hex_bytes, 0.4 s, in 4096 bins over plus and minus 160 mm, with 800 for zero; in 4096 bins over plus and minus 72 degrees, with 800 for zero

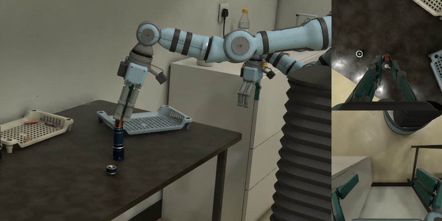R 361 561 2069, -1 100 0, -53 0 -85, 120. L -92 442 1456, -26 97 -1, -6 0 100, 21. Camera 1314, 2 28 96, 100 -6 0

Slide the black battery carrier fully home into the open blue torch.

7FA8028008008008000008087FF7F68017FC801E0A
